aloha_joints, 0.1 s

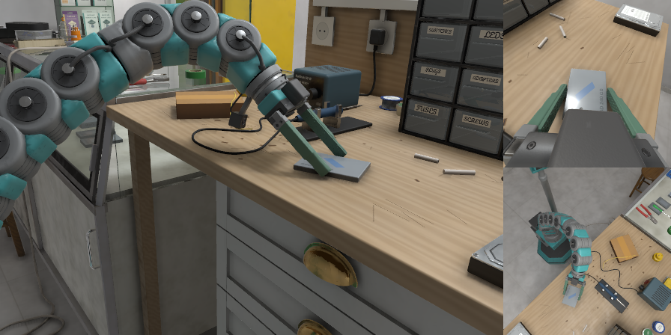R joints 42 7 -17 7 -3 29 49, 638 -260 916, 31 -68 -67, -91 -41 0, 76. Torso joints 202. Camera 129 -692 1156, 58 72 -37, 78 -62 2
[0.725, 0.129, -0.303, 0.129, -0.047, 0.515, 0.850, 0.95, 0.202]

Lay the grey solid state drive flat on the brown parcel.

[0.723, 0.131, -0.296, 0.117, -0.050, 0.526, 0.828, 0.90, 0.202]
